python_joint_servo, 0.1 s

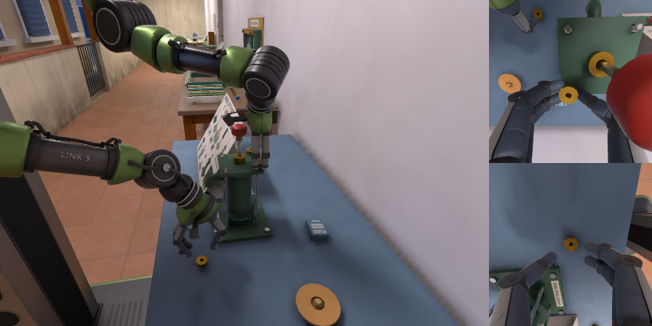R joints -23 -15 78 -31 -30 -134, 365 -133 783, 0 0 -100, -100 1 0, 40, tips 0 -29 145, 12 29 147, -12 28 146. L joints -37 27 57 -35 -103 -63, 526 -35 952, 1 -1 -100, 13 99 -1, 18, tips 0 17 143, 12 -17 146, -12 -18 146. Torso joints 823. Base. Camera 378 -580 1259, 18 86 -49, 98 -20 1
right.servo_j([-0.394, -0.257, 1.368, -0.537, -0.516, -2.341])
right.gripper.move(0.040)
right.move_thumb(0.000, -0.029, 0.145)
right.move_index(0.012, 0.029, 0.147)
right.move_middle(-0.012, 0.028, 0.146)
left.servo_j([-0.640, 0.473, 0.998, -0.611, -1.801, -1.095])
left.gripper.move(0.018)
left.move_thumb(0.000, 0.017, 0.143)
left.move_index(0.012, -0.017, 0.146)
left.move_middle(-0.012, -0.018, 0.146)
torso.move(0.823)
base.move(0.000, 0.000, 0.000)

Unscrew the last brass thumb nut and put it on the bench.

right.gripper.move(0.041)
right.move_thumb(0.000, -0.030, 0.145)
right.move_index(0.012, 0.029, 0.146)
right.move_middle(-0.012, 0.029, 0.146)
left.servo_j([-0.631, 0.518, 0.927, -0.565, -1.874, -0.959])
left.gripper.move(0.003)
left.move_thumb(0.000, -0.011, 0.128)
left.move_index(0.012, 0.007, 0.135)
left.move_middle(-0.012, 0.007, 0.135)
